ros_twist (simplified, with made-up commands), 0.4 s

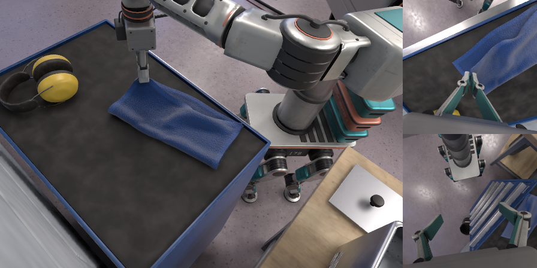R 342 12 1183, 0 0 -100, 0 100 0, 144. L 669 225 1035, 0 0 -100, -19 98 0, 4. Camera 600 776 1596, -11 -54 -83, -99 5 10

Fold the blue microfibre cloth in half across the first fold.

right_twist: {linear: {x: 0.000, y: 0.000, z: 0.000}, angular: {x: 0.00, y: 0.00, z: 0.00}}
right_gripper: {position: 0.144}
left_twist: {linear: {x: -0.020, y: -0.048, z: -0.029}, angular: {x: 0.00, y: 0.00, z: 0.00}}
left_gripper: {position: 0.006}
